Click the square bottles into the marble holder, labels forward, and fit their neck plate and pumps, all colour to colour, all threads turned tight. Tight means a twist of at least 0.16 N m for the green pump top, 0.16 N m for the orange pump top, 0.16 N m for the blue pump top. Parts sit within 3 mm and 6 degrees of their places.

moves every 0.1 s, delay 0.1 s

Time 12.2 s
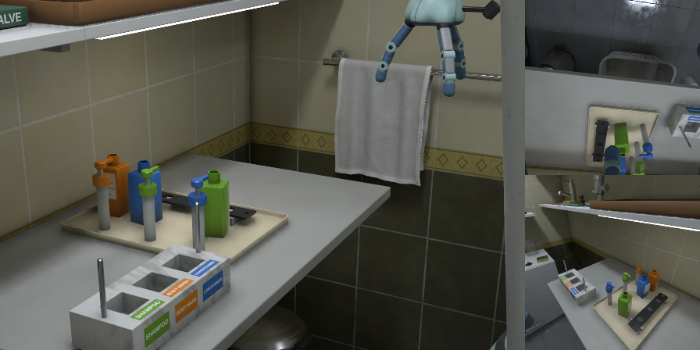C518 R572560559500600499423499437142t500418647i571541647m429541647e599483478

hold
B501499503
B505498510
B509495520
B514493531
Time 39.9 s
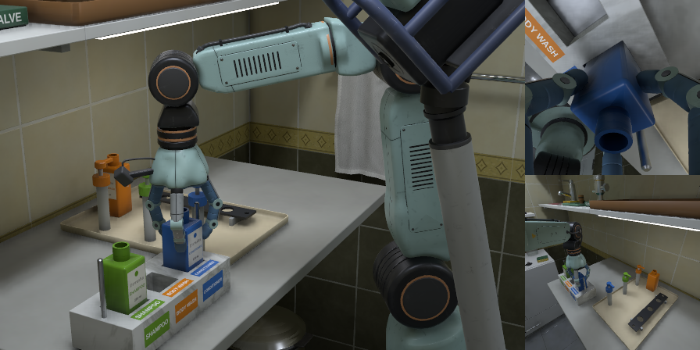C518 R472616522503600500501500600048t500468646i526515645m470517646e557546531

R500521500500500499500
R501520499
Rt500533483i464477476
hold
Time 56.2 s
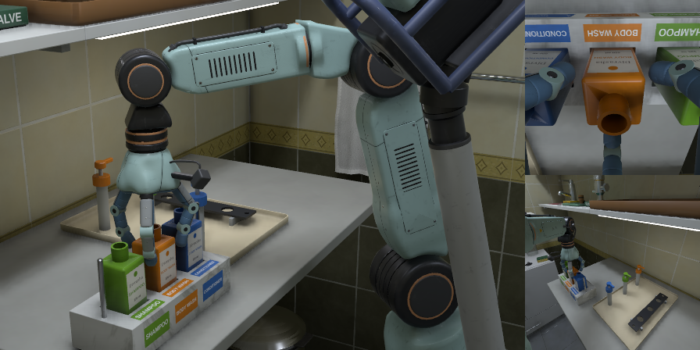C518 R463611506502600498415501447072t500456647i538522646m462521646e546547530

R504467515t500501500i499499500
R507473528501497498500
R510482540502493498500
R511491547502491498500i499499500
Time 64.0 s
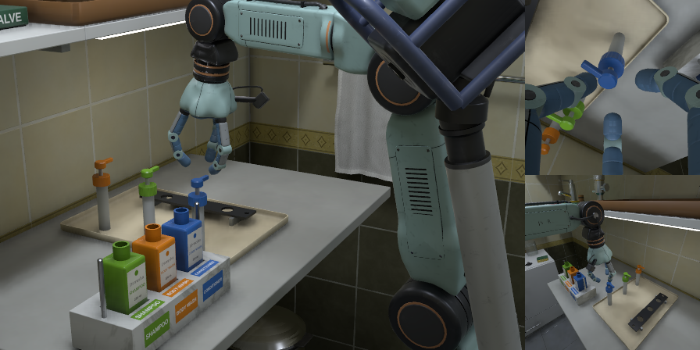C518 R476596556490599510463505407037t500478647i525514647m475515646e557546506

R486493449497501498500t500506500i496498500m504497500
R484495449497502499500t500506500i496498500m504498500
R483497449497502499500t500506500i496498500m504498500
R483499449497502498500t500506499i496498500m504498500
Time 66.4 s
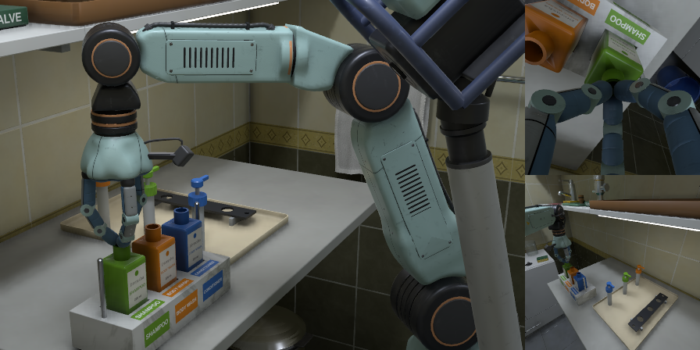C518 R454602490500600499452499412003t500491646i508505646m492506646e538551509

R499517499m499499501
R499518499i499499499m500499500
R499519498t500504498i493495495m507495496
Rt500509495i486491490m514490491
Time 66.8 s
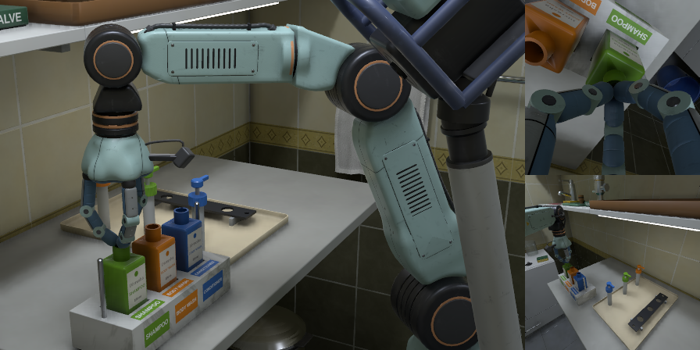C518 R454602490499600499453499412002t500492645i507505646m491507645e539551509

Rt500515491i479487484m522485485
R499517498t500516491i479487483m523485484
R500515498
R501511498t500514492
R501507498
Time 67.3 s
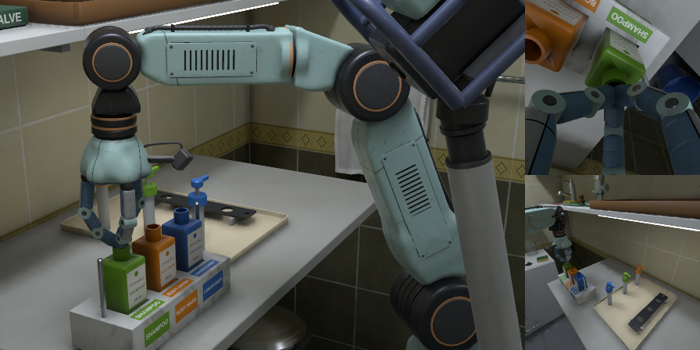C518 R454603490499600499453499412000t500495642i504504644m493506643e538551509

R501500498
R501493499
R501489500t500513493i481489486m518489487
R501490500t500514491i480488484m519488485
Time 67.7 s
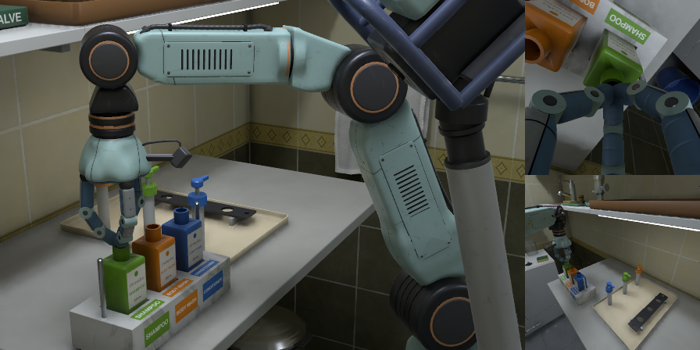C518 R454602489501600499453500412000t500494643i505503644m495504644e538551509

R500494500t500515491i478487483m521487484
Ri479487484m520488485
Ri479488484
Rt500514491i480488484m519488485
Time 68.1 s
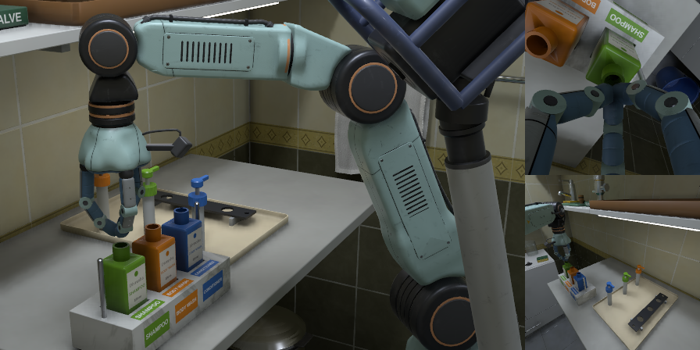C518 R454599489501600499453500412000t500494644i505503644m495504644e537552508

R501499502t500513492i481489485m518489486
R505494512501499501500t500500498i494497494m505496495
R510489525t500475503i519511502m481510502
R515488538502498501500t500459503i536522503m464520503
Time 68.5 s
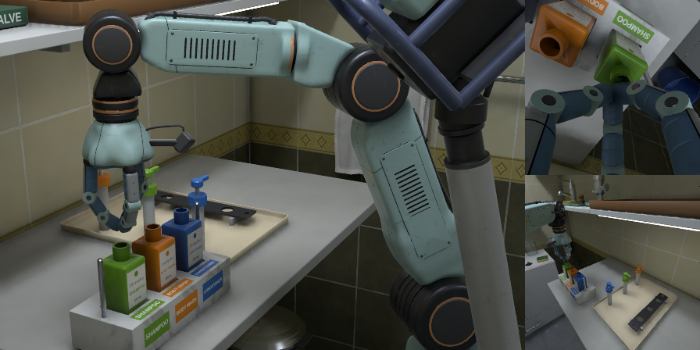C518 R455597493500600500454500411000t500492644i506503644m494504643e539551509

R518491546503496502500t500462502i536522503m464520503
R520494551504496502500
R519496550504497502500i510505499
R518498551504497502500m497502500
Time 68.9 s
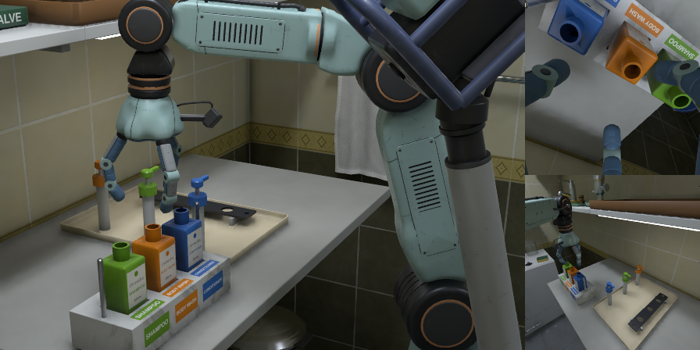C518 R464593516496600503459502409083t500450646i542525647m457524646e552547511

R518500552504497502500
R518501553504497502500
R517503553504497501500t500501500m501500500
R516505552504497501500
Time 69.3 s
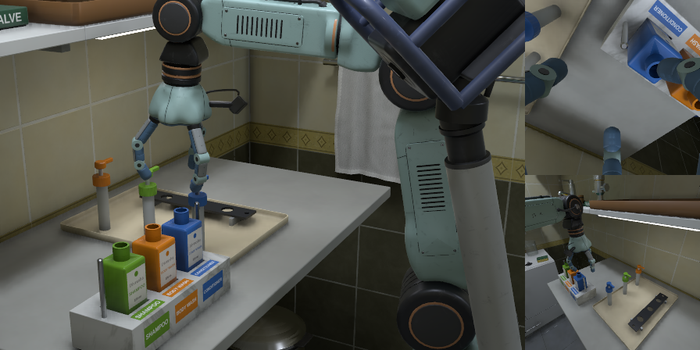C518 R472594539493599507463504407084t500450646i543525647m457525647e558546508

R514506552504498502500
R514509553504498502500
R512511552
R509514550503500500500
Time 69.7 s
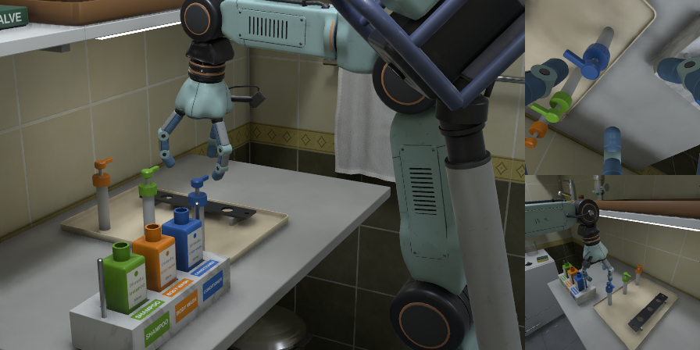C518 R477597559490599510466506406083t500451646i543525647m457525647e556546506

R506516548503500501500
R503518544502501501500
R499521542501502501500
R495526543500503500500
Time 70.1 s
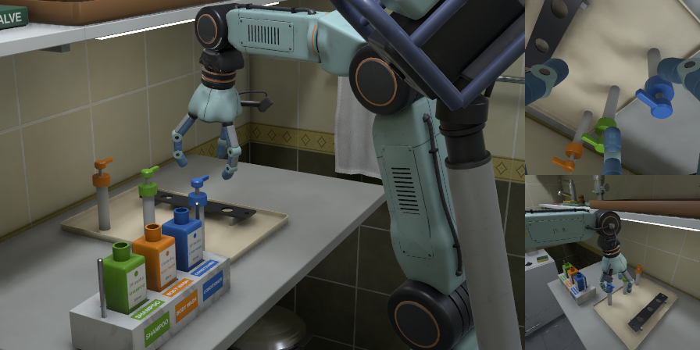C518 R479604579489599512465508407083t500451646i543525647m457525647e550548510

R492528541499504499500
R489527538498505498500
R487526535496505497500
R483525533494505496500
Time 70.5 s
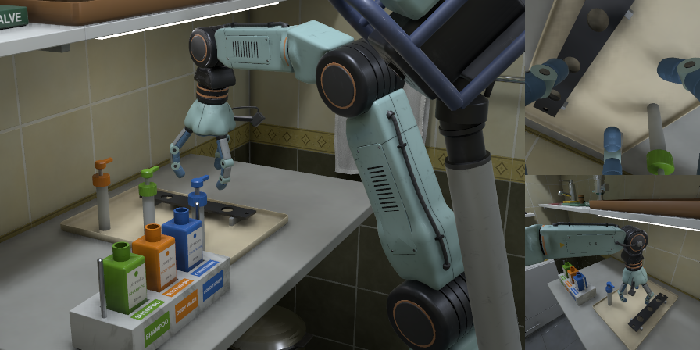C518 R475616597491599510459505409083t500451646i543525647m457525647e539552523

R481526533493505495500
R484524526494504495500
R489520516496503496500
R495511506
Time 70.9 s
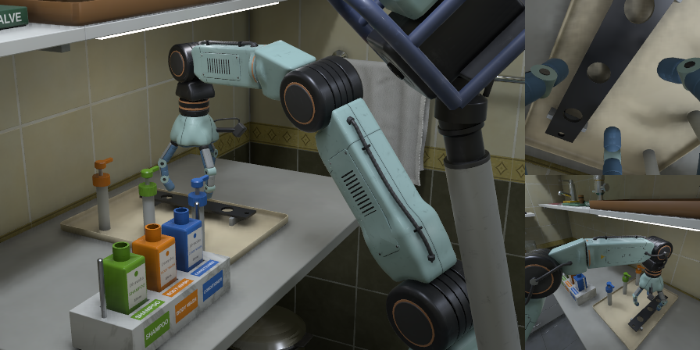C518 R468626609499600500453500412083t500451646i543525647m457525647e526563541

hold
hold
R500500500
R499501500
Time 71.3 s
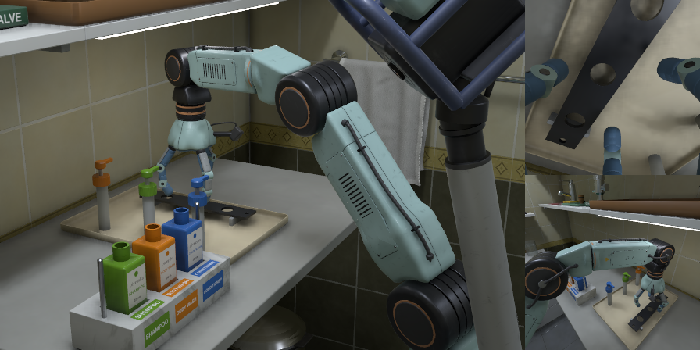C518 R468628610500600500453500412083t500451646i543525647m457525647e524565544

R499505500
R499511500
R499515501
R499516500
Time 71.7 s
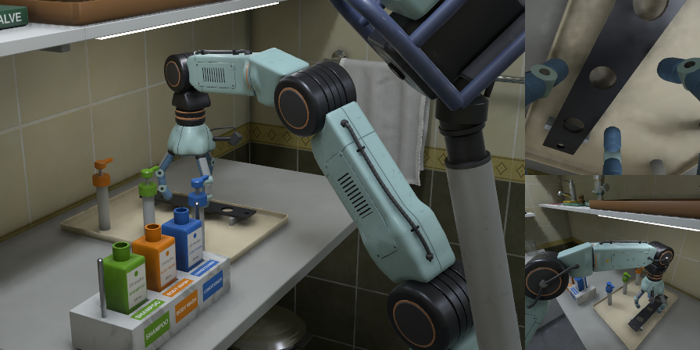C518 R467631610500600500453500412083t500451646i543525647m457525647e524565544

R500514500
R500509500
R500504500
hold
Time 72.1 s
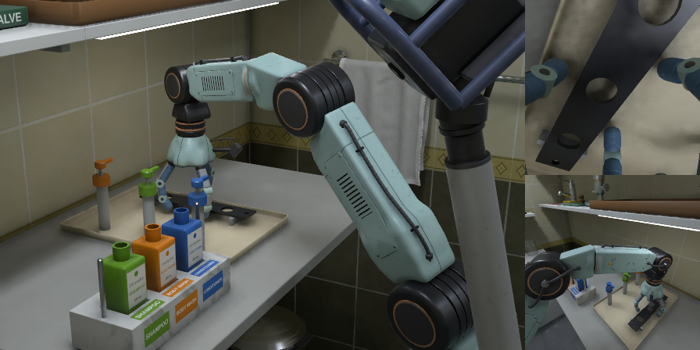C518 R467636610500600500453500412083t500451646i543525647m457525647e523566544

R500500500
hold
Rt500506500i495497500m505497500
Rt500512500i490494500m510494500
Rt500512500i490494500m510494500
Rt500512500i490494500m511494500
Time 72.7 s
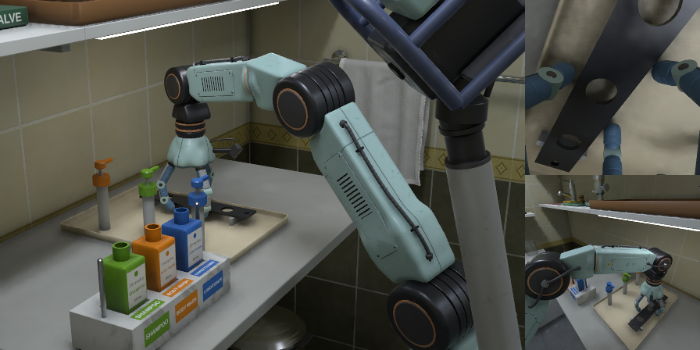C518 R467637610500600500453500412068t500459646i537521647m463521647e523566544

Rt500502500i497498500m503499500
Rt500506499i493495498m507495498
Rt500511496i487491495m512491495
Rt500513496i485490495m514490495
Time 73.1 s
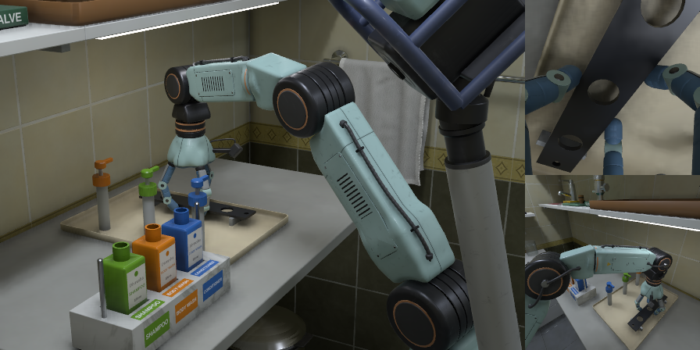C518 R467637610500600500453500412057t500463647i531519646m469519646e523566544

R501498499t500517495i487490495m514489495
R505488495500501501500i490489496m509490497
R510476489501503502500t500516496i493489497m506489497
R516468479501506503500i494489497
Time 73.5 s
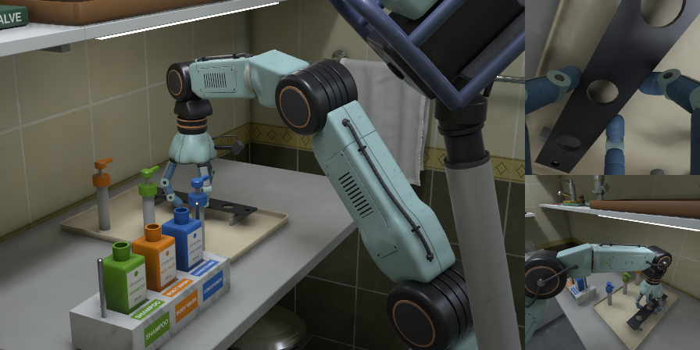C518 R469631608499600501451500413050t500463646i525518645m475517645e526562541

R520466472501507503500
R522467468501509503500i495488497m506488497
R520471469501510503500
R516473469500511502500m505488497
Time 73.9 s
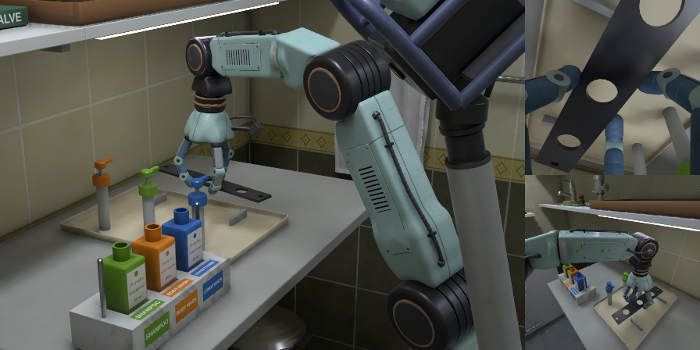C518 R477619596494600503441499419050t500462647i526517645m475517645e535555529

R513475468499512501500
R510476466499513501500t500517495i496488497m504488497
R508477465498514501500
R504480465498514501500i496488498m503488498
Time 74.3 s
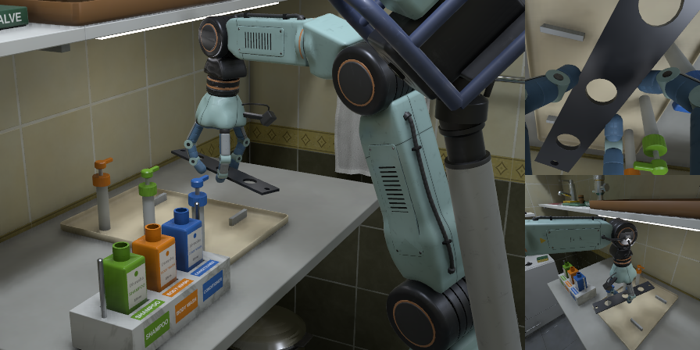C518 R482608582492600504427497432050t500462647i526516645m475516645e544549516

R500483463498516500500
R496484460497518500500
R493486458497519500500i497488497m503488497
R490489455497521500500
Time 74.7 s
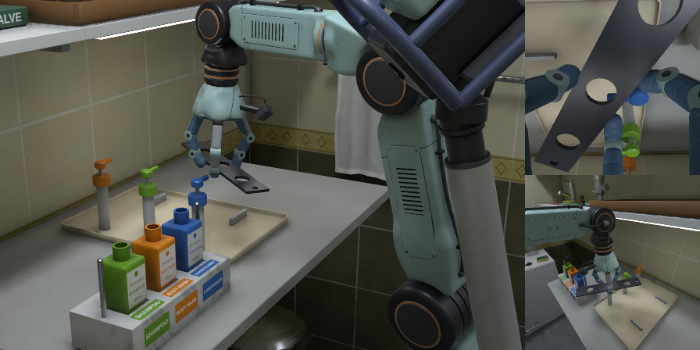C518 R482600565493600503412495453050t500461647i526516646m474516646e552547508

R487492453497522500500
R484494452497523499500
R482495452497523499500
R481497453497523499500
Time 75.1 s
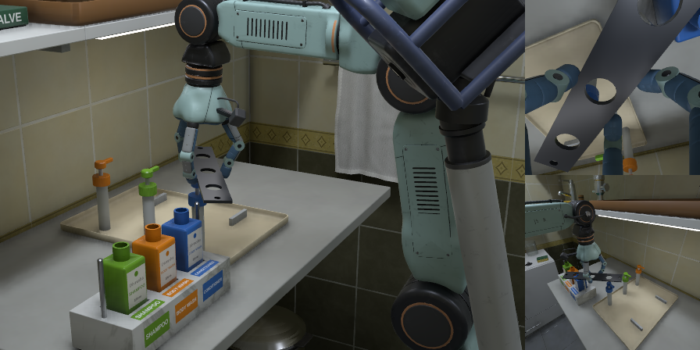C518 R476597544495600502401496485050t500461647i527516645m474515646e557546506

R480499453497523499500
R480502454497522499500
R479503454498522499500
R480505457498521499500
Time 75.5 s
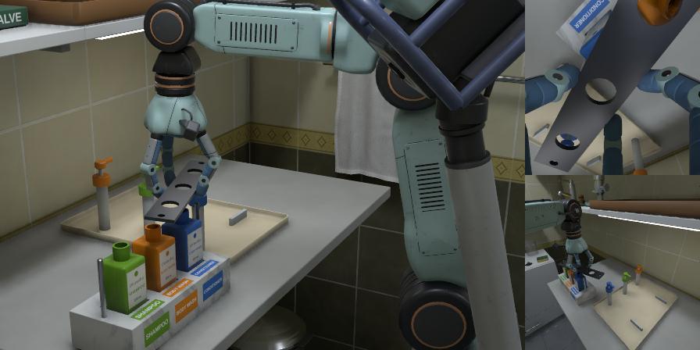C518 R468597524498600501402498519050t500461647i527516645m474515646e556546510

R481507460498520499500
R485509470498515500500
R489509479498510500500
R494506489499505500500
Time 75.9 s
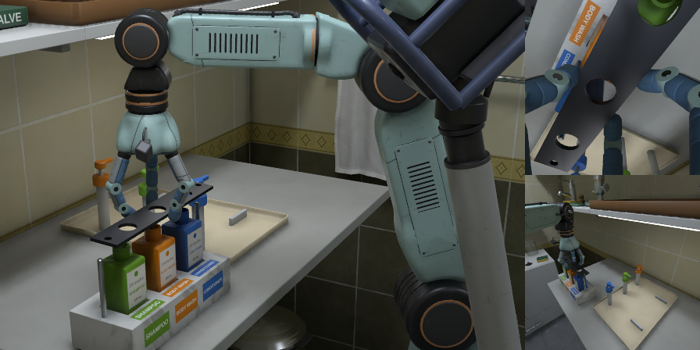C518 R462600509500600500410500544050t500461647i527516645m474515646e549548511

hold
R500501500499500500500
hold
hold
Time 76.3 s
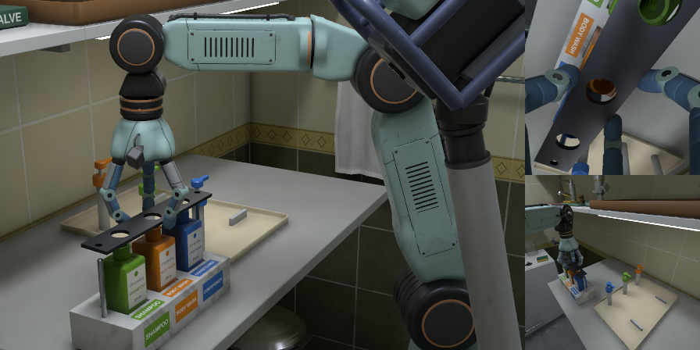C518 R461601507500600499411500546050t500461647i527516645m474515646e547548511

R500501501500500498500
R499503502499500496500
R499505502499499497500
R499506502499499498500
